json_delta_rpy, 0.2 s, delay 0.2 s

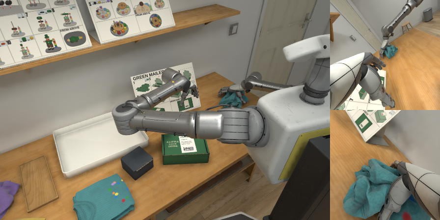R 749 -194 822, 0 0 -100, 75 66 0, 104, tips 6 -39 115, 25 142 111, 7 143 112, -12 143 108. L 593 183 1017, 4 -8 -100, -47 88 -9, 99, tips 9 6 134, 25 -109 135, 6 -109 136, -11 -109 131. Base. Camera -381 579 1780, 76 -20 -62, -26 -96 -2

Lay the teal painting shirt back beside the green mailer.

{"right": {"position": {"x": 0.2, "y": 0.2, "z": 1.4}, "thumb": {"thumb_x": -0.2, "thumb_y": 1.4, "thumb_z": 0.9}, "index": {"index_x": 0.0, "index_y": -3.5, "index_z": 3.5}, "middle": {"middle_x": 0.1, "middle_y": -3.1, "middle_z": 2.8}, "ring": {"ring_x": 0.0, "ring_y": -3.4, "ring_z": 3.5}}}
